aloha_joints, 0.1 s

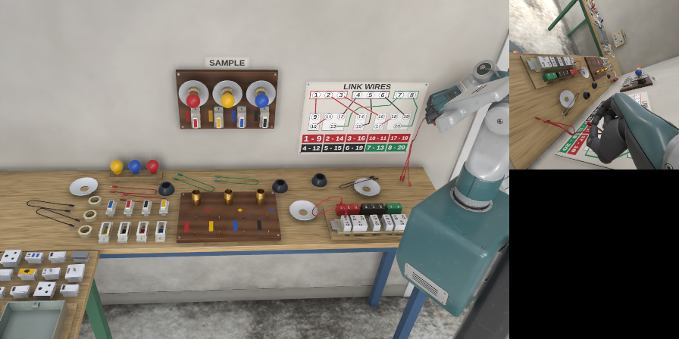R joints 39 104 -43 83 -38 72 74, 416 -522 1118, 37 -8 -93, 25 97 2, 0, tips 18 38 106, 19 52 108, 7 45 63, -10 43 56, -22 42 50. Torso joints 753. Base. Camera -174 769 1916, 59 -51 -63, -63 -77 3
[0.681, 1.809, -0.755, 1.453, -0.670, 1.258, 1.284, 0.00, 0.018, 0.038, 0.106, 0.019, 0.052, 0.108, 0.007, 0.045, 0.063, -0.010, 0.043, 0.056, -0.022, 0.042, 0.050, 0.753, 0.000, 0.000, 0.000]

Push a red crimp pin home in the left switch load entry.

[0.722, 1.868, -0.699, 1.485, -0.651, 1.251, 1.283, 0.00, 0.020, 0.051, 0.098, 0.022, 0.039, 0.099, 0.007, 0.045, 0.063, -0.011, 0.044, 0.055, -0.022, 0.042, 0.050, 0.753, 0.000, 0.000, 0.000]
